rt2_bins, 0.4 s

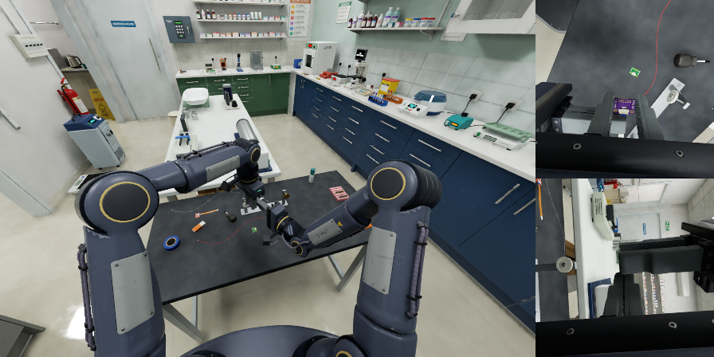R 524 -16 1036, 81 59 0, -1 0 100, 0. L 512 12 1045, 0 -1 -100, 80 60 0, 25. Base. Camera 58 -8 1540, 77 -7 -64, -9 -100 0

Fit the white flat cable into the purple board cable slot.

0 126 130 128 128 128 128 255 128 128 128 128 128 128 255 128 128 128
